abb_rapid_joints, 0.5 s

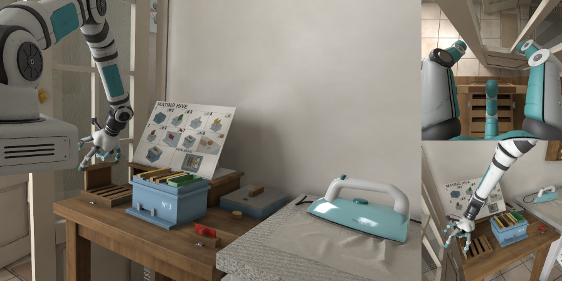R joints -45 55 87 60 36 33, 442 559 934, -16 55 -82, 75 -46 -46, 107, tips 0 -80 147, 76 -24 147, 51 68 147, 12 -16 109, -78 -27 147. Torso joints 793. Base. Camera -25 -698 1227, 63 76 -15, 77 -63 5
MoveAbsJ [-44.8,54.6,86.7,59.8,35.9,32.8], vmax, fine, tool0;
g_MoveTo 107.1;
Set_thumb [0.0,-80.4,146.8];
Set_index [75.7,-24.5,146.6];
Set_middle [50.9,67.6,146.6];
Set_ring [11.6,-15.8,109.0];
Set_little [-78.0,-26.8,147.3];
Set_torso [793.3];
Set_base [0.0,0.0,0.0];

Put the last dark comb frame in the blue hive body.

MoveAbsJ [-44.7,53.2,87.2,58.7,36.4,34.2], vmax, fine, tool0;
g_MoveTo 92.3;
Set_thumb [0.0,-81.0,146.7];
Set_index [75.8,-24.5,146.5];
Set_middle [41.4,56.6,149.7];
Set_ring [11.6,-15.9,109.5];
Set_little [-64.2,-18.8,150.4];
Set_base [0.0,0.2,0.0];
